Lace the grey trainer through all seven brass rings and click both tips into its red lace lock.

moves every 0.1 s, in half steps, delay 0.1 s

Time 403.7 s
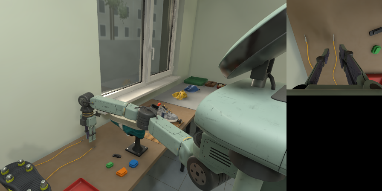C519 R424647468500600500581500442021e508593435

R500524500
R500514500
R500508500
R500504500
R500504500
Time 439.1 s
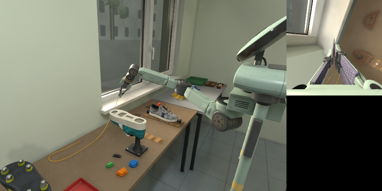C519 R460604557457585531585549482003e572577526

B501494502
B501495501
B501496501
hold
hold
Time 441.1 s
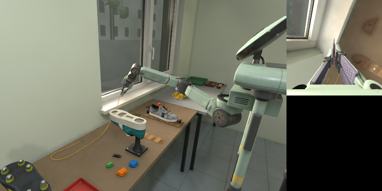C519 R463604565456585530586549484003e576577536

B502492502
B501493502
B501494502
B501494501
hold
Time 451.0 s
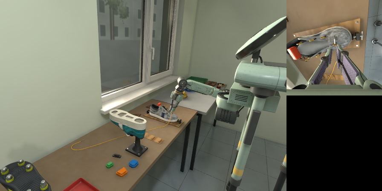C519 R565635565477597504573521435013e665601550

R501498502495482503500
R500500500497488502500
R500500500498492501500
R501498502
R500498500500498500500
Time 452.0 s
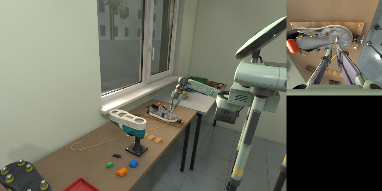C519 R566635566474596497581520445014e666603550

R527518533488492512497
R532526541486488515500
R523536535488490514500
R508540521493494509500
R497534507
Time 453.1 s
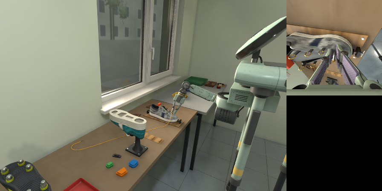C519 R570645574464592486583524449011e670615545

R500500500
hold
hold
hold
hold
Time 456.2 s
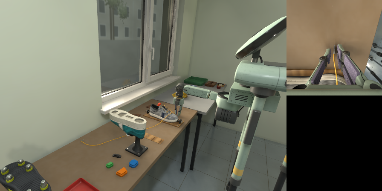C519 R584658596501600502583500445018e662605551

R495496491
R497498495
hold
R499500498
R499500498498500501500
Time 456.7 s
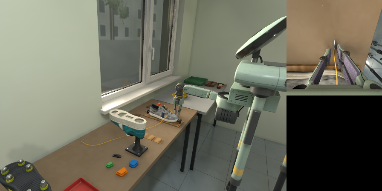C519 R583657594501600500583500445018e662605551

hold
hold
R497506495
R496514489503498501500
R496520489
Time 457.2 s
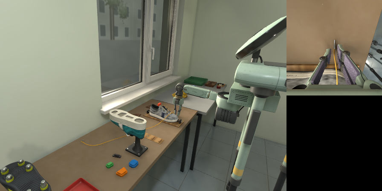C519 R583658593500600500583500445018e662606551

R497522495e501518497
R499514498
R500506500498500501482
R500502500
R500504500500500500500
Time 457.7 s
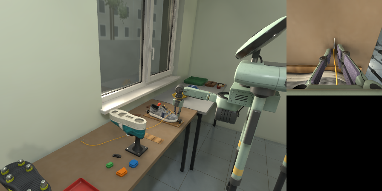C519 R582662592499600500584501445014e663608551

R500504500
hold
hold
hold
hold
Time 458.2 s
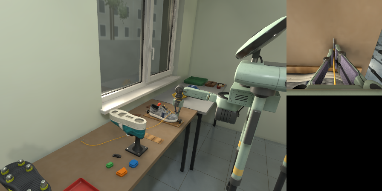C519 R582662592500600500584500445002e663608551

hold
hold
R502488503
R506472510500498500500
R515444517503490498500
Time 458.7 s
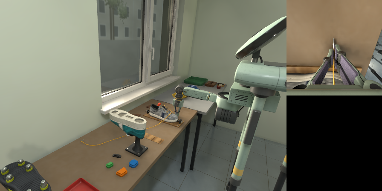C519 R582660593500600500584501446002e663607551

R523420523510480497500
R535392530522462494500
R543374537529444490500
R549362538535434488500
R549364538535434488500
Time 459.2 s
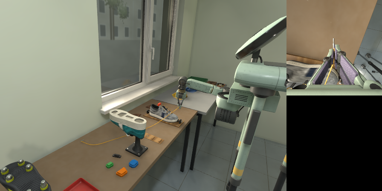C519 R591635600503598517597502475002e669590548

R547362539535434488500e545442466
R543366537534432487500
R531392524528428485500
R510434505521426480500
R485484483513424476500
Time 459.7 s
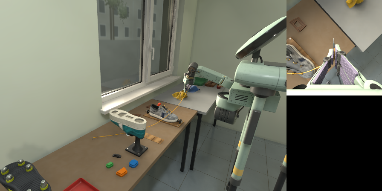C519 R601603608494590543593489535002e679579540

R466520467508422470500
R457540460504422467500
R455542457504420467500
R457542456504420467500
R457542456504420467500
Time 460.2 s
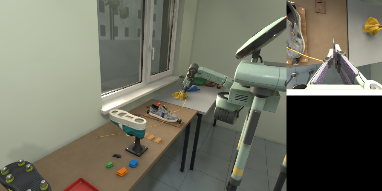C519 R592609599488590543543466584002e679580540

R455540457504420467500
R454542455503420466500
R457542456499424463500
R457544456492426460500
R458546458487436454500e428486539
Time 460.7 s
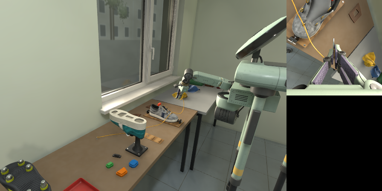C519 R580620588489593535468464588002e671579545

R460546461483448452500
R461542465484464458500
R464538471490478471500
R463534473493488485500
R462532476
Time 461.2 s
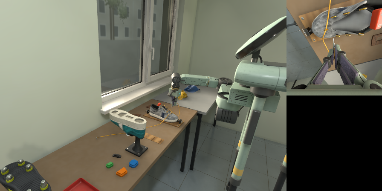C519 R570631579512597522431491572002e651577554

R468526482
R477520486
R485512490500500500500
R490508495
R493504497
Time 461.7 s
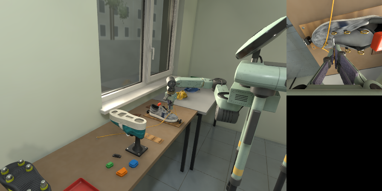C519 R564636575512597522430493571002e646579556

hold
R497502499
hold
hold
hold
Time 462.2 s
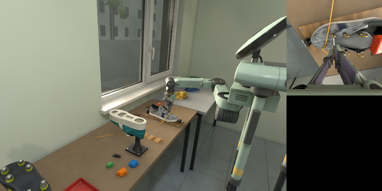C519 R563637574512597522430493571002e645579556

hold
hold
R494502494500498500500
R490504487498498501500
R487508487490496511500
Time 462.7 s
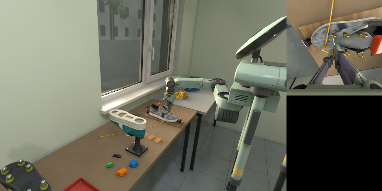C519 R562637574512597522430493571002e645579556

R488510491481496519500
R490510495477502523500
R491512493477512523500
R492508495486528515500
R496502493494538506500
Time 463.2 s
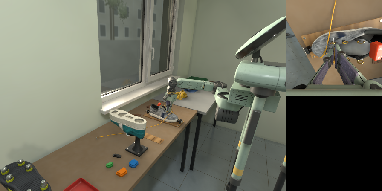C519 R559640572496600506434493575002e651587556

R495500491500532500500
R496500493500522500511
hold
R496500498
R498500501500500500500
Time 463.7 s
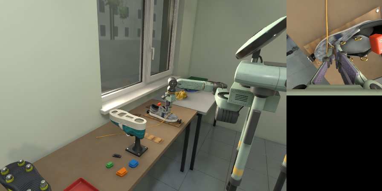C519 R558640570497600506451493587011e650586556

R498500501
R500490500
R501480497503498498500
R501478497513486494500
R500482496524472490500
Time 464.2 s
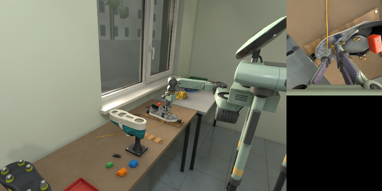C519 R558637570497600508450492586013e649584556

R500490496529464487500
R500494496530462484500e486476499
R501498497527466486500
R499498498522474489500
R499498498515482493500
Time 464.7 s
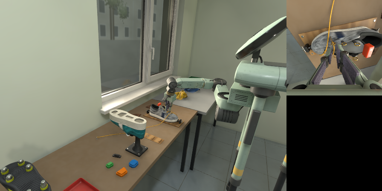C519 R558635569503595531425481564013e647577555

R499498498510486497500
R500500500505492497500
R502500499503496498500
R500500500503498498500
hold
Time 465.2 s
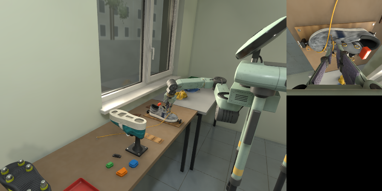C519 R558635569503592538419479555013e646576555

R500500500502498499500
hold
hold
R495504491504496495500
R489512481513490490500
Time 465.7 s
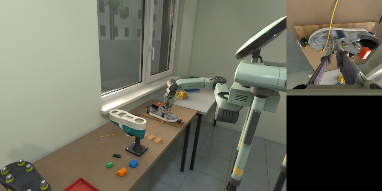C519 R558635569503592540419479554013e645575555

R479520468524482481500
R475526459531474474500
R480530463536470471500
R487532475536470471500
R497528490529476475500
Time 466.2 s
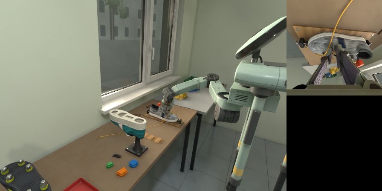C519 R553641561510578562406486532013e626569556

R501524502520484483500
R502518511511492491500
R498514513502496496487
hold
hold
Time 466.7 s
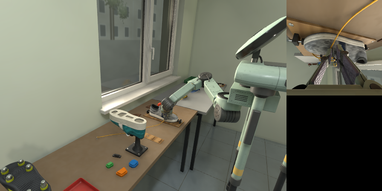C519 R553646562511568572402494521011e620569556

hold
hold
hold
hold
hold
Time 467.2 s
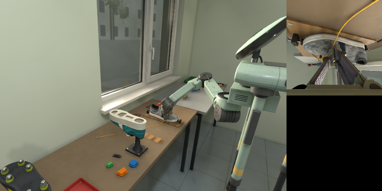C519 R553646562511568572402494521004e620569556

hold
hold
R498498492
R491494482
R484494465494500501500
R479500457485502502500e484516505
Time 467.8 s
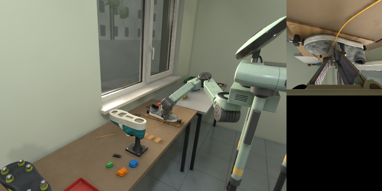C519 R551645558511569571402494521004e618569556

R480510451469504507500
R486520453455504511500
R489524451446506511500
R489526451444506512500
R490526457446504511500
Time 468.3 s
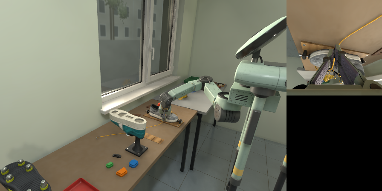C519 R547649546507591540404495527004e624578558

R492526463446504511500
R493526474444506512500
R494530483445506514500e553582503
R496532489449504512500
R494532487457504510500
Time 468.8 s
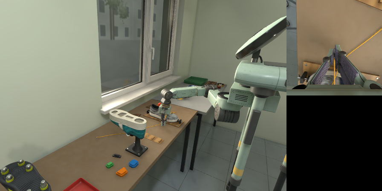C519 R545657539496600494405499533004e637597559

R493524485474504507500
R494518483488502503512
R496510486
hold
hold
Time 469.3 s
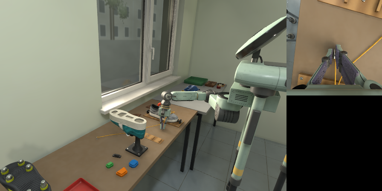C519 R544661536493598481406500534015e638603559

hold
hold
R501502502502500499500
R503496512508500498500
R508492525516500495500
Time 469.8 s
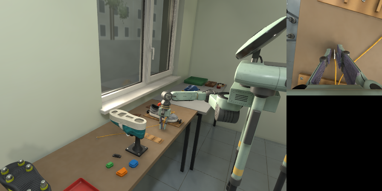C519 R544660537494598483406500535018e638602559

R510488529521498492500
R510486529521500492500
R506490522516500495500
R505494516510500497500
R505496509505500497500
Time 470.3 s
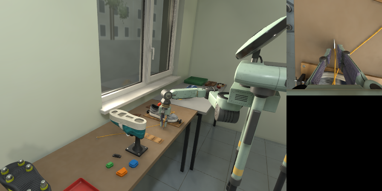C519 R547658543499600498406500534018e636595559

R503498505503500498500
R502500503
R499500503502500499500
hold
hold
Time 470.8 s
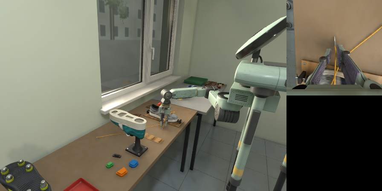C519 R547657544500600500406501534018e636594559

hold
hold
hold
hold
R498508497501494502500
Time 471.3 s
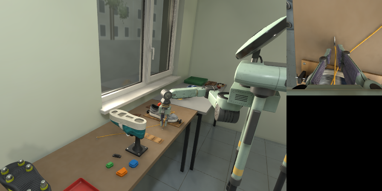C519 R547657544500600500406500534018e636594559

R495516496501490502500
R496520498
R499518498500496500500
R500512500
R500506500500498500482
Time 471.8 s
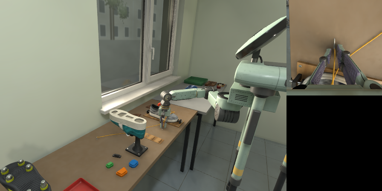C519 R546661543500600500404500529018e635596559

hold
R500506500
hold
hold
hold
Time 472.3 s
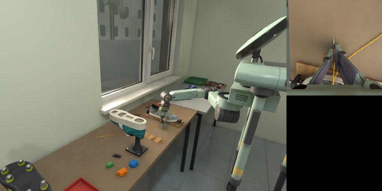C519 R547662543500600500404500529002e635596559

hold
hold
hold
hold
R495490496
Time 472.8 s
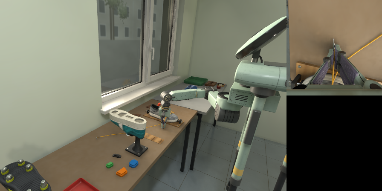C519 R547662543500600500404500529002e635596559

R492476491500502500500
R489448481499510503500
R487424471498522508500
R480402459497544518500e511472498
R475388450495564526500
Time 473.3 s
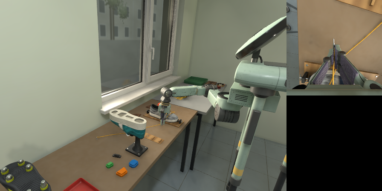C519 R543647537493600500410494544002e635590559

R470378443494576532500
R470376443492578533500
R469374444493580535500
R470378446494578532500
R471380448494578532500
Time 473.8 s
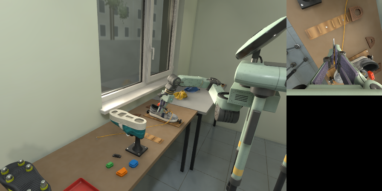C519 R535615523467594509463478590002e635574557

R475392454492578530500
R493434488488580526500
R509482527479578520500e522476489
R521514555475578517500e538504498
R526528566473580514500
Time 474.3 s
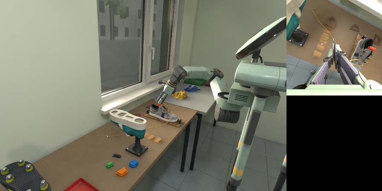C519 R535602523460589524533490594002e637561552

R530534569473582514500
R529534567473578514500
R529534567473580514500
R529534567473580514500
R530534566472578512500
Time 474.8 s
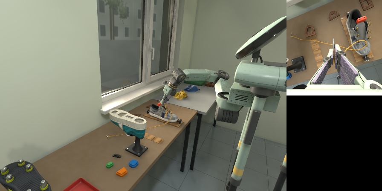C519 R542610540468591528586516549002e647564551

R533536566469578511500
R536538564457568507500
R540544562445556502500
R541546557439538499500
R538544547439522499500
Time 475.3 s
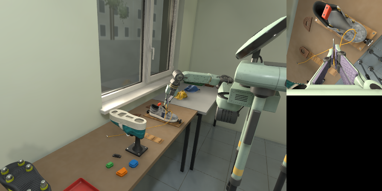C519 R552621557475597504596525487002e657576552

R527540542452512498500
R519536543468506498500
R507532543486502499500
R501530541
R497522534
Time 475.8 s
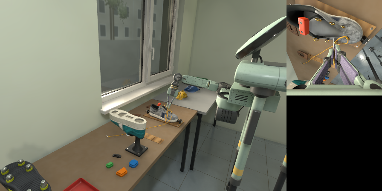C519 R556630568475595480595520475002e657587554

R498518527e491514505
R499510517e495512503
R499508510
R500504507
hold
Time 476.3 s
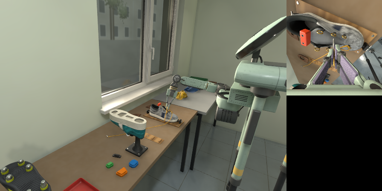C519 R556633572475595481595520475002e656590554

R499500503
hold
hold
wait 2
R501500502
R502504511502502499500
